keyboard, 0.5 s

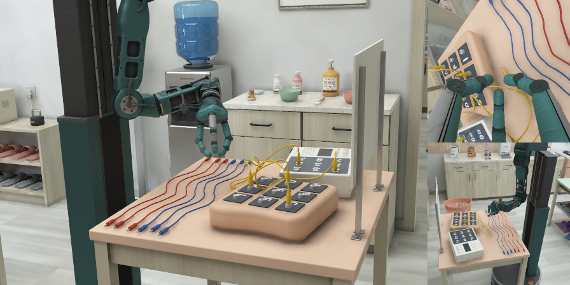R -12 410 1537, 4 82 -57, 0 57 82, 20, tips 0 -19 153, 16 9 153, -16 9 153. Base. Camera 552, -1 24 97, 100 4 0

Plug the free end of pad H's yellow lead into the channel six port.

> d5 f63 s4 k1 e1 j1
